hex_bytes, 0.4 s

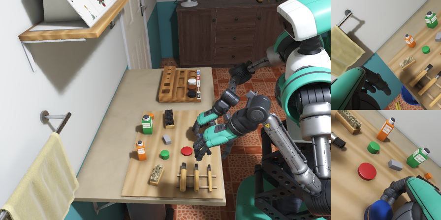R 119 813 923, 1 100 0, -100 1 10, 45, tips 15 15 124, 24 75 125, 6 74 125, -10 42 56, -22 42 51. L 108 594 587, 0 100 1, 96 0 -28, 41, tips 16 -22 124, 21 -67 125, 4 -90 125, -12 -91 122, -27 -92 108. Base. Camera 857, -5 58 81, 100 8 0

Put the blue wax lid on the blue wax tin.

808804848800800800AF2800800800800800800800800800800800800800800800800800800800800800923800800800800800800800800800800800800800800800800800800
